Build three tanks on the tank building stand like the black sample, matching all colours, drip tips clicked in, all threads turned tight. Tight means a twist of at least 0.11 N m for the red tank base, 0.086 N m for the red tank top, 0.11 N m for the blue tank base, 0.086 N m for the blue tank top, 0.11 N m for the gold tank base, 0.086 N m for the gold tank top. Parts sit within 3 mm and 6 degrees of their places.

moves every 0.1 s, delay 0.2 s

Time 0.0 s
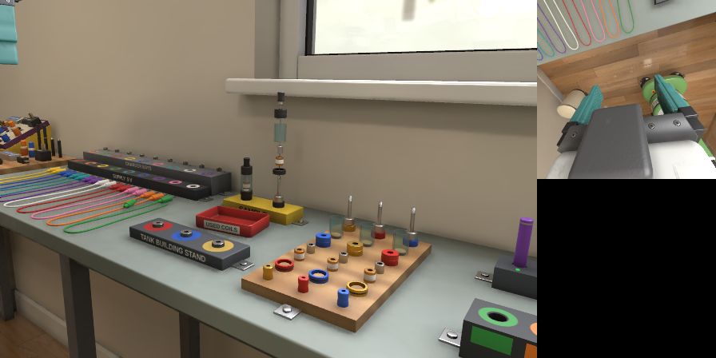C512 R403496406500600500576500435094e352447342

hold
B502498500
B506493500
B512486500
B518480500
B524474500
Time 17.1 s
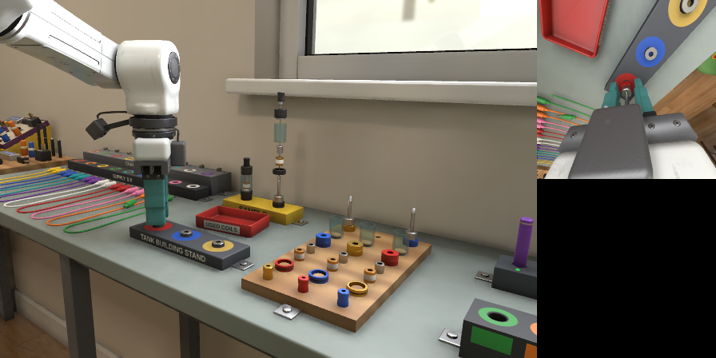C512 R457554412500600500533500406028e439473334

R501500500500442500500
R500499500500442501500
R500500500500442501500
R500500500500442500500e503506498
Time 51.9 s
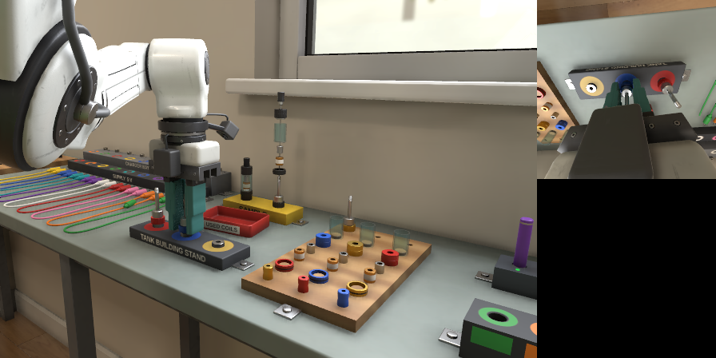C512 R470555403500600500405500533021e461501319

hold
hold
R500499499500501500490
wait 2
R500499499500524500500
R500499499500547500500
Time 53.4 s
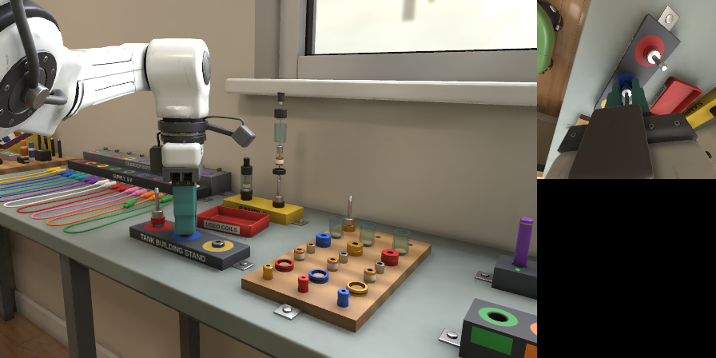C512 R470555403500600500511500599020e451494321

R500499499500558500500
R499499500500558500500
R499499500499558500500e488486507
R499499500500558500500
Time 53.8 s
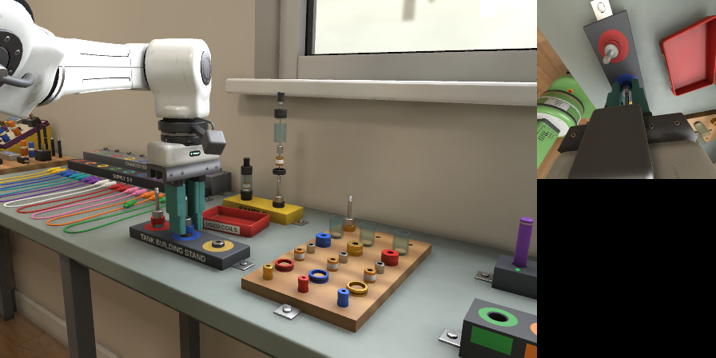C512 R470555402500600500581500558020e445489323

R500499500500558500500
R500499500500558500500e490485507
R500499500500558500500
R499499500500558500500
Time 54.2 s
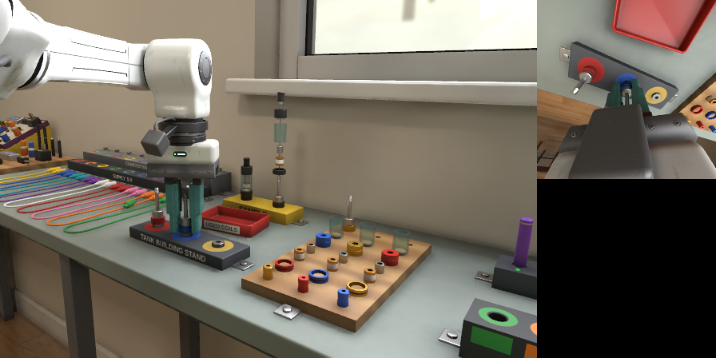C512 R470555402500600500598500478020e441484326

R499499500500557500500
R499499500500557500500e493486507
R499499500500558500500
R500499499500558500500
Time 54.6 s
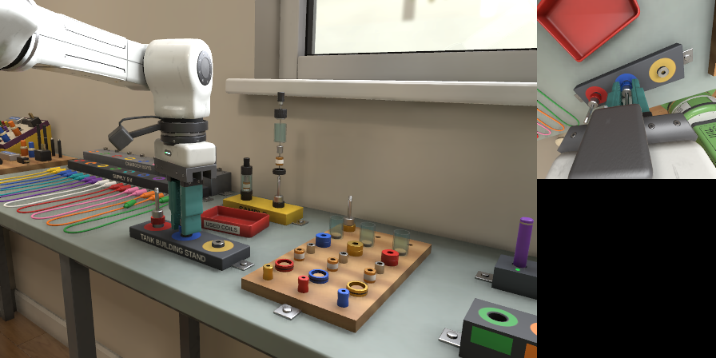C512 R470555402500600500549500413020e438478328

R500499499500558500500
R499499499499558500500e496487508
R499499500500558500500
R499499500500558500510
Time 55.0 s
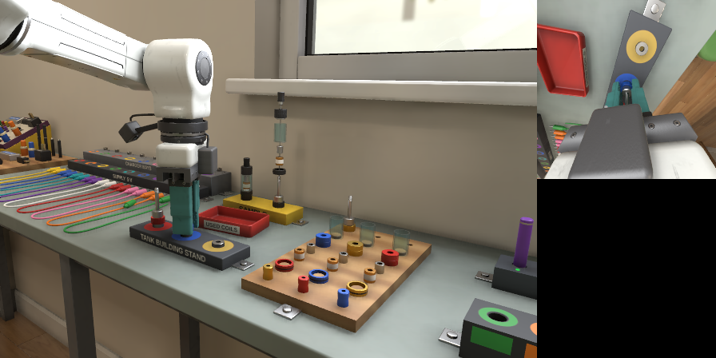C512 R470555402500600500468500405020e436474330

R499499499500558500508
R499499499500554500500e497488507
R499499499500534501500
R500499501500513500500
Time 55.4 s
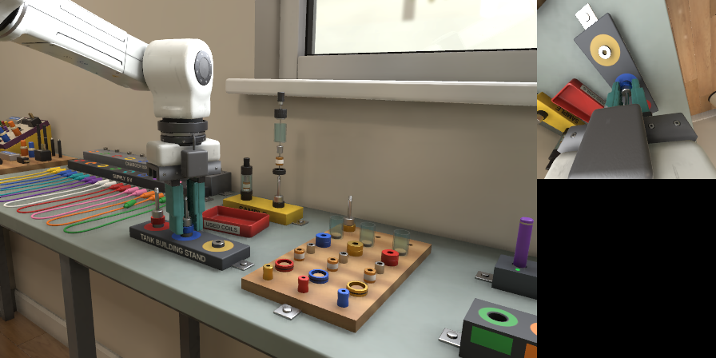C512 R470555402500600500408500460024e434469333

hold
R500500500500500500500
hold
hold
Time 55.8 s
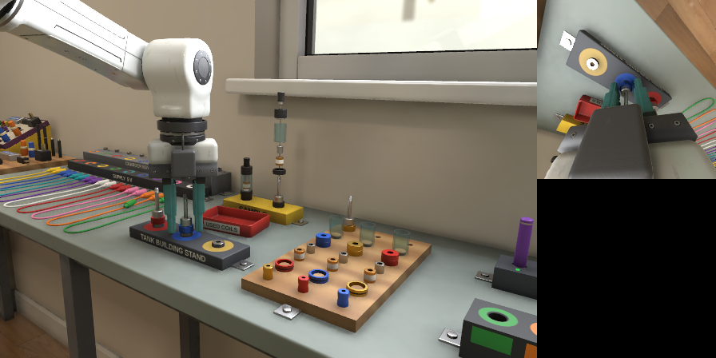C512 R470555403500600500402500480028e434468333

hold
R500499500500477500500
R500499500500453500500
R500500499500443500500
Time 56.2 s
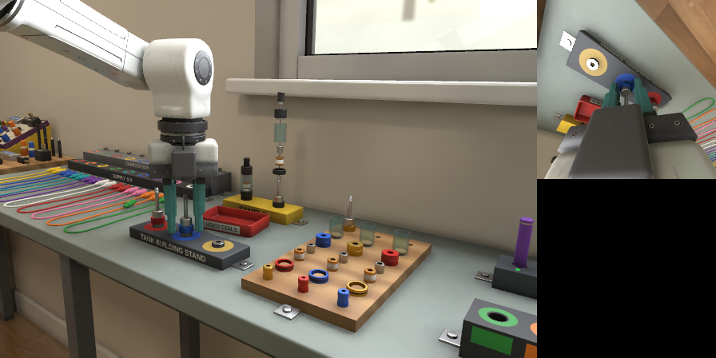C512 R470555402500600500405500469028e434469333

R500500499500443500500
R501500500500442500500e503509496
R500499500500442501500
R500499500500442501500
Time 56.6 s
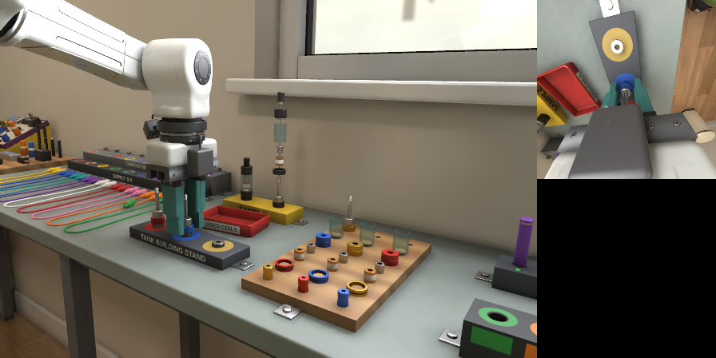C512 R470555402500600500459500409028e435474330

R500500500500442500500
R500500500500442500500
R500500500500442501500e505510495
R500500500500443501500
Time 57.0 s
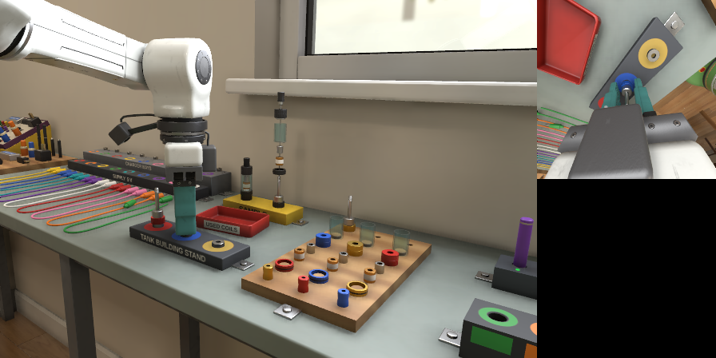C512 R470555402500600500541500409028e438479328

R500500500500443500500
R500499500500442500500
R500500499500442501500e508511494
R501500499500442501500
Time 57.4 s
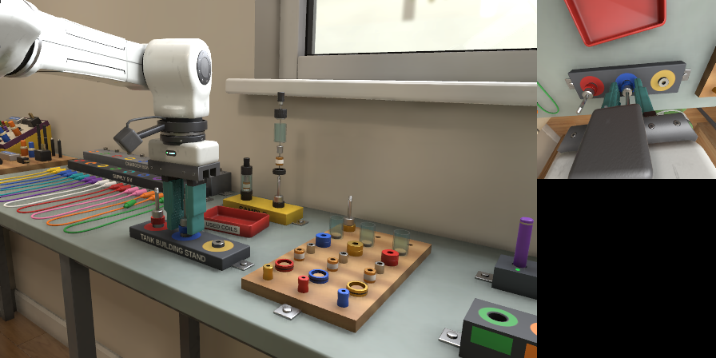C512 R470554403500600500595500469028e441484326

R501500500500442500500
R501500500500443500500e510512495
R500500500500443500500
R500499500501442501500
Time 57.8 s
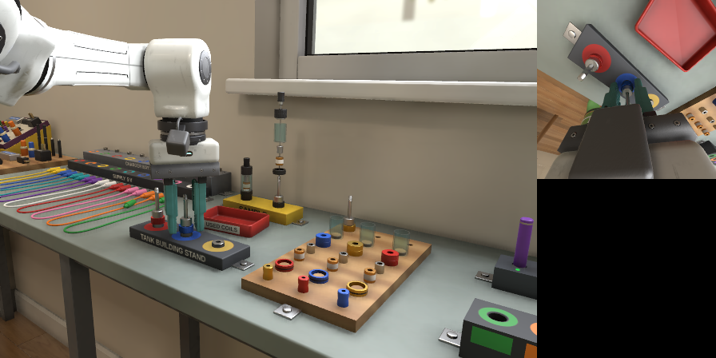C512 R470555402500600500587500550028e445489324

R500499500500442501500e511511495
R500500500500442500500
R500500500500442500500
R501500500500443500500e513510496
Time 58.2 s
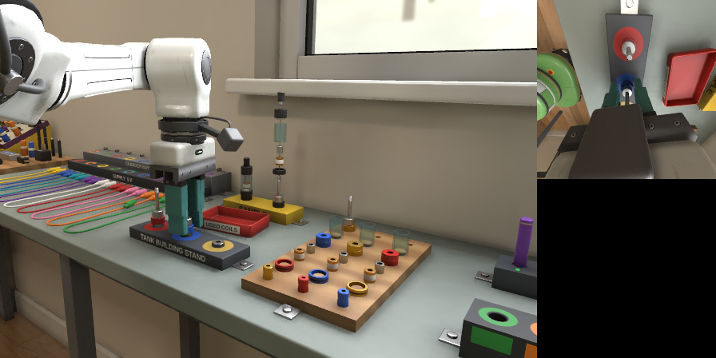C512 R470554402500600500521500598028e450494322

R500499500500443501500
R500499500500442501500
R501500499500442501485e513509496
R500500500500443500500
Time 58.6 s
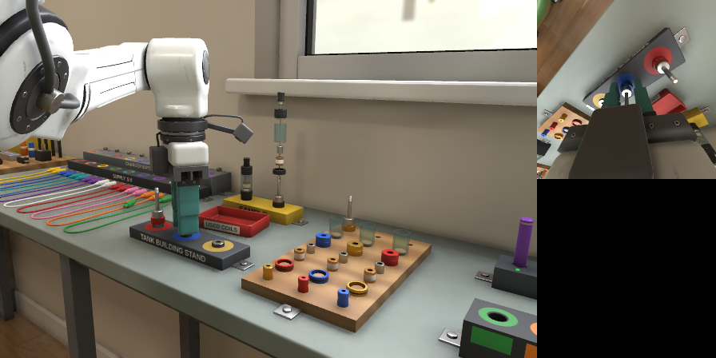C512 R470554402500600500441500581028e456498320

R499500500501446500500
R500500500501465501500
R500500500500487501500
hold
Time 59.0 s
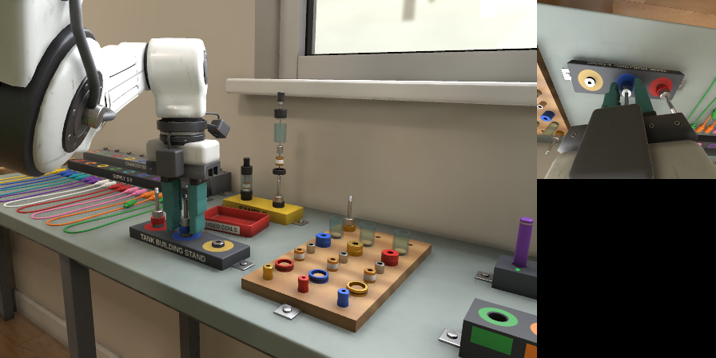C512 R470555402500600500403500523022e461502319

hold
hold
R500499500500500500500
R500499500500500500490
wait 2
R500499500500523500500e491495502
R500499500500547500500
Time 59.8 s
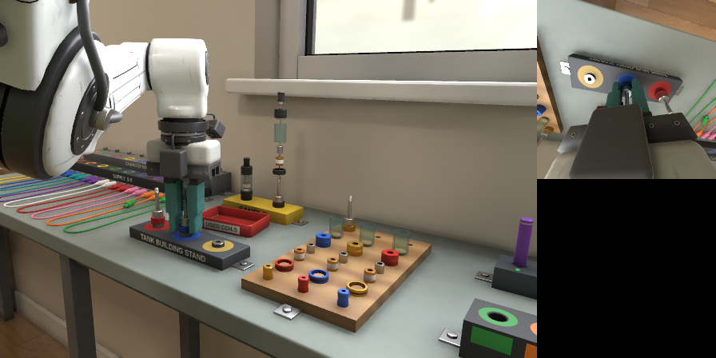C512 R470555402500600500402500521020e461501319

R500499500500557500500
R500499500500557500500e486491503
R500499500500558499500
R500499500500558499500
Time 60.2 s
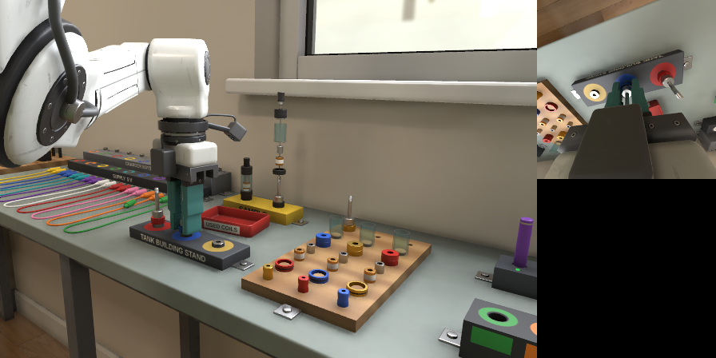C512 R470555402500600500442500581020e456498320

R500499500500558500500e485489505
R500499500499558500500
R500499499499558500500
R500499499500557500500e487487505
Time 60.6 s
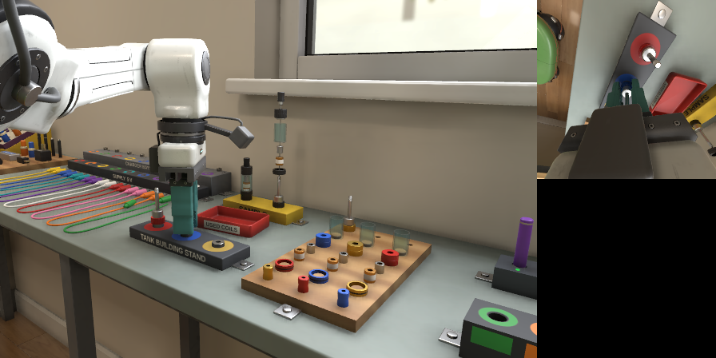C512 R470555403500600500522500598020e450494322

R500499499500557500500
R500499499500558500500
R500499499499558500500
R500499499499558500500e488486507
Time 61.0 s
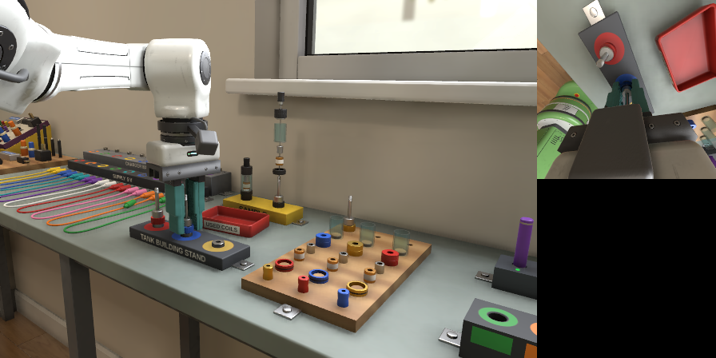C512 R470555403500600501587500549020e445489323

R500499499500558500500
R499499499500558500500
R499499499500558500500e491486506
R499499499499558500500
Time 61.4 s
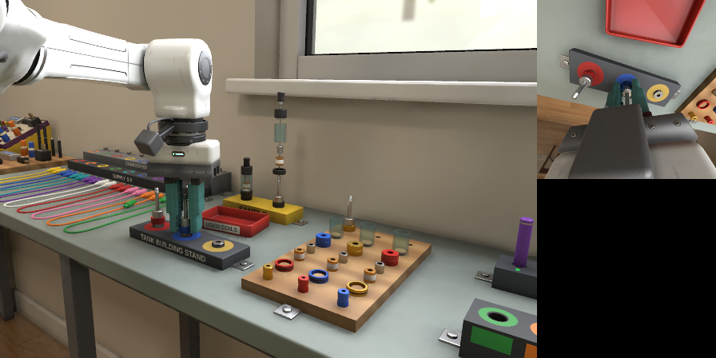C512 R470555403500600500595500468020e441484326

R499499499499557500500
R499499499500557500500
R499499499500558500500e493486507
R499499499500558500500
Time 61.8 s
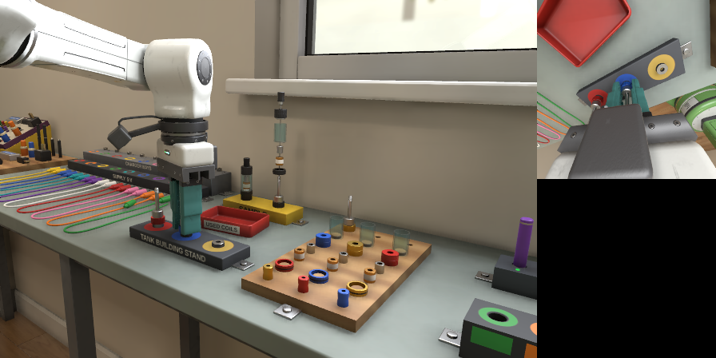C512 R470555403500600500540500408020e438479328

R499499499500558501500
R499499500500558501500
R499499500500558500500e496487507
R499499500500558500510
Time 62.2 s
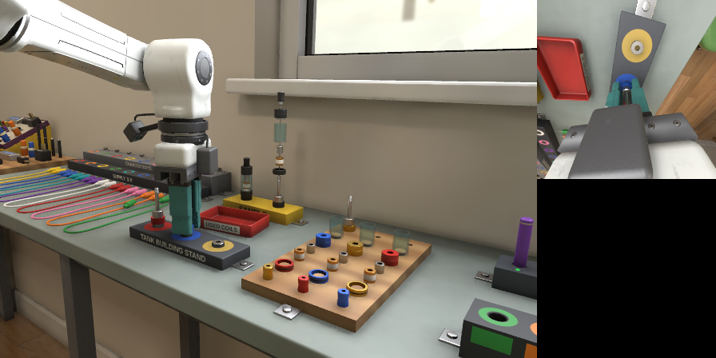C512 R470555402500600500458500409020e435474331

R499499500500558500509
R499499500500554500500
R499499500500534500500
R500499500500513500500
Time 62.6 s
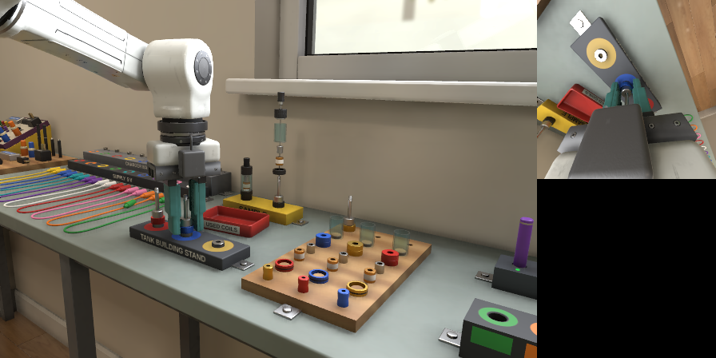C512 R470555402500600500405500468030e434469333

hold
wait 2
R500500500
hold
hold
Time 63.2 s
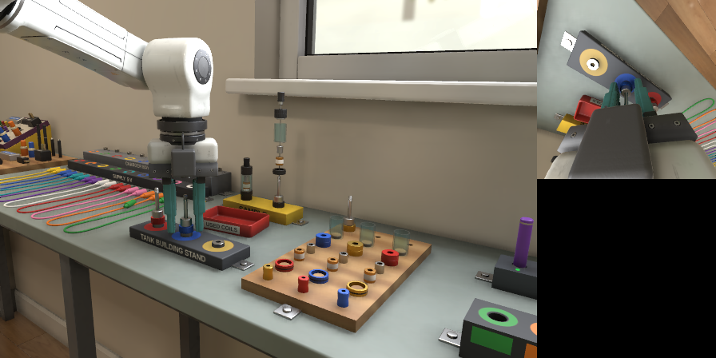C512 R470555402500600500402500479029e434469333

R500500500500477501500
R500500500500454501500e501505496
R500500500501443500500
R500499500501442500500
R501500500500442500500e503509495
